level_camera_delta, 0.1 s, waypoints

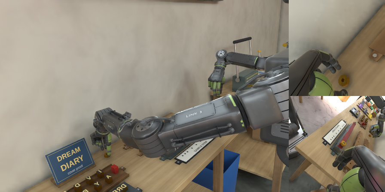R 396 384 1205, 0 100 0, -58 0 -81, 40, tips 15 19 125, 23 74 125, 6 75 126, -10 40 66, -21 39 60. L -213 502 868, 1 100 0, 49 0 -87, 45, tips 15 -17 124, 24 -77 126, 7 -77 126, -10 -40 66, -21 -39 60. Base. Camera 538, -2 29 96, 100 8 0

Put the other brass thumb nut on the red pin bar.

R500500500500500500499t500500499i500500500m500499499r500500500l501500500 L499520501500500500501t500500500i500500500m500500500r500500500l500500500 B499500500
